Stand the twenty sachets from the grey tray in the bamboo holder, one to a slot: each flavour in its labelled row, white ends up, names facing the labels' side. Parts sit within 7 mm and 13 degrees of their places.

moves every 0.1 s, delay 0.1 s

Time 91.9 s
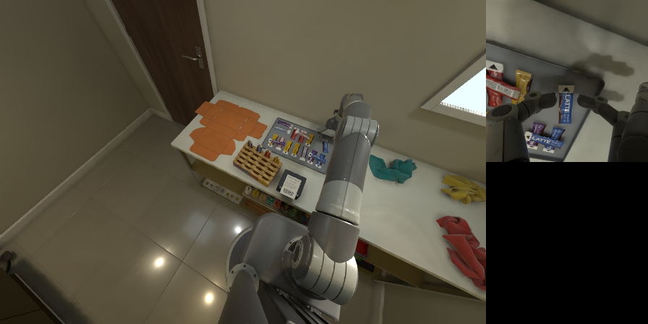C560 R635705411502600500597499476034t500470657i530625657m500528660r470625657e588599332

R501514499500499499500
R501517499
R500514499499499500500
R500508500
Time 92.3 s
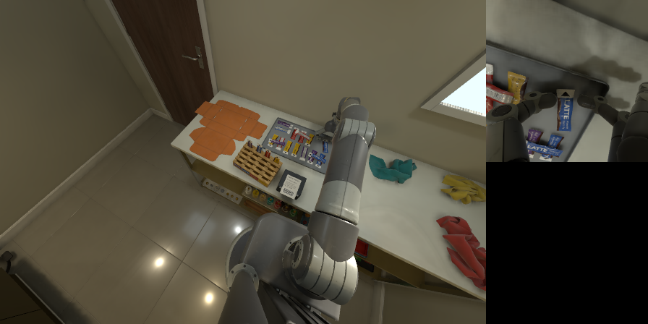C560 R636711410502600499597498478034t500470657i530625657m500528660r470625657e588604332

hold
Rt500499501
hold
Rt500506501m500496500
Rt500505500m500495500
Rt500505500m500495500
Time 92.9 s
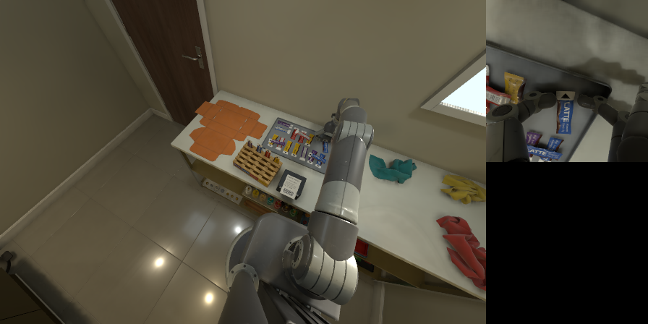C560 R635712411502600499597498478033t500471658i530625657m500527660r470625657e588605333

Rt500503500m500495500
Rm500495500
Rt500499499i500499501m500498499r500499501
Ri500497503r500495505
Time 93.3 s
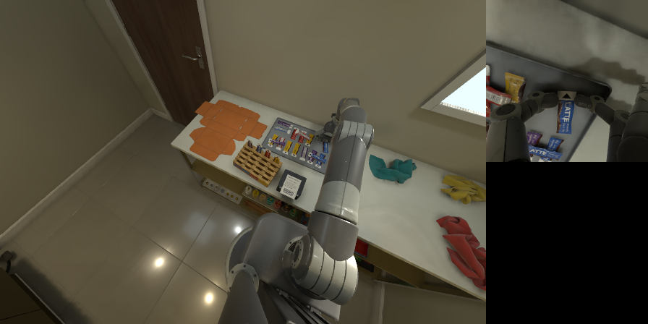C560 R636712411502600499597498478024t500475658i530625657m500522660r470625657e588604333

Ri500495504r500493506
Ri500495504
Rt500501500i500496503m500499500
Ri500495504m500498500r500496503
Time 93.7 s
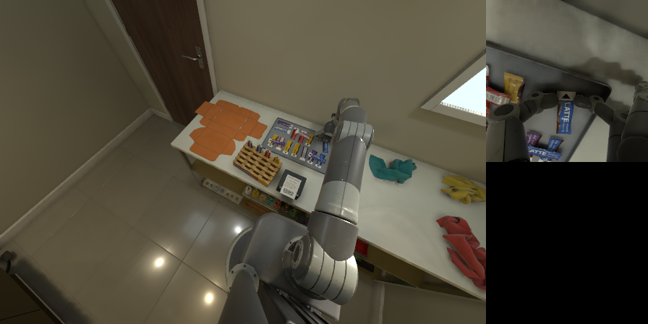C560 R636712411502600499597498478024t500474657i530619662m500521659r470618663e588605333

R500499500i500494504r500496503
R500494499r500496503
R499487499
R497477499
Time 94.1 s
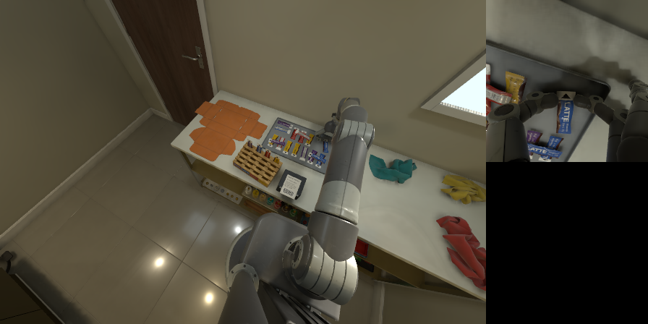C560 R635710410502600499597498478023t500474657i530613666m500520660r470614666e588603332

R493469498500498499500
R486457495499491495500
R479447492498483490500e462441496
R474445491494472483500
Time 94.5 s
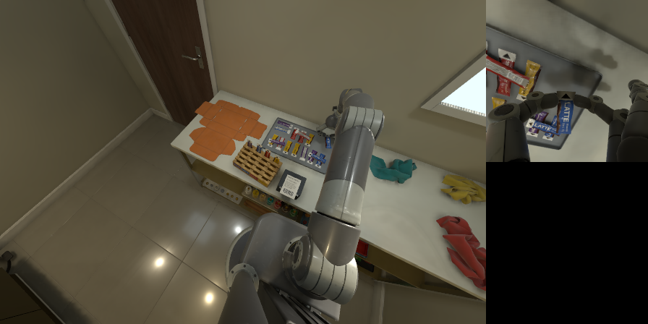C560 R630691408510599500599490491023t500474657i530613666m500520660r470613666e578581331

R471449490489462479500
R470455490483457478500
R470460489478456479500
R468465489474457481500
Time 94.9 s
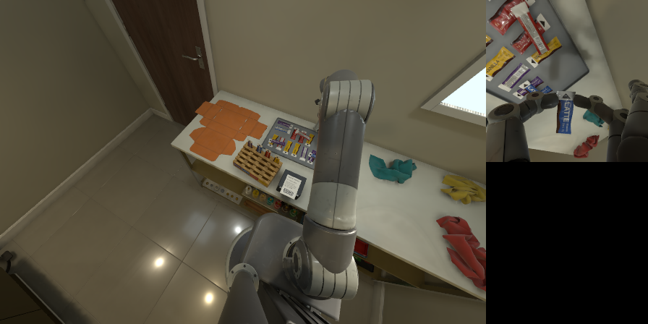C560 R618671404542591495577467555023t500474657i530613666m500520660r470613666e554563326

R467468489472458483500
R466472488469459484500
R465475487466461485500
R463478487464462487500
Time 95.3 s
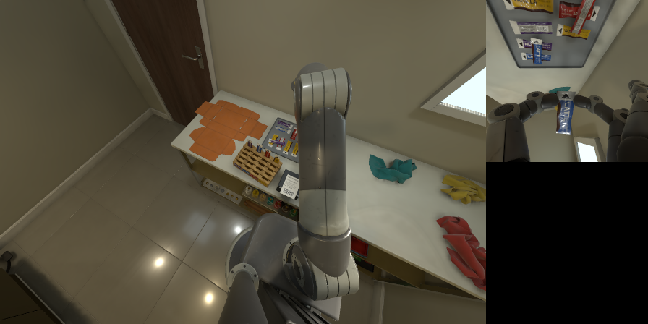C560 R603658399566575492521492597023t500474657i530613666m500520660r470613666e537556321

R462481486463463488500
R462483485462465488500
R462485485462466488500
R461488485461466488500
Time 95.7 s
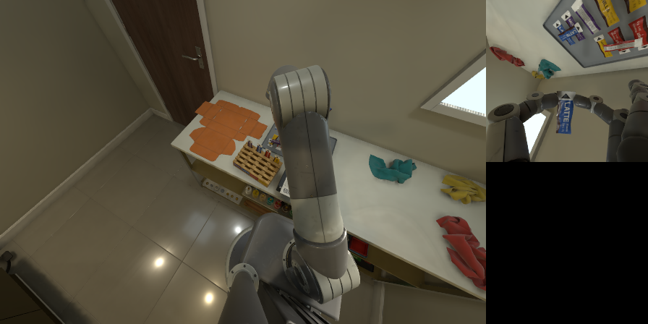C560 R588650393579561495475540588023t500474657i530613666m500520660r470613666e527553316

R461489484460467488500
R461490484460469487500
R461492484460469486500
R460493483460469486500
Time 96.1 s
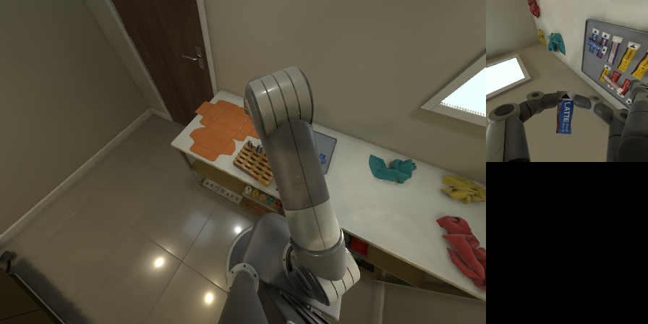C560 R569645386590544508456588518023t500474657i530613666m500520660r470613666e513549306

R460494482461470485500
R460496482462471482500
R459498483462471480500
R459500482463471478500
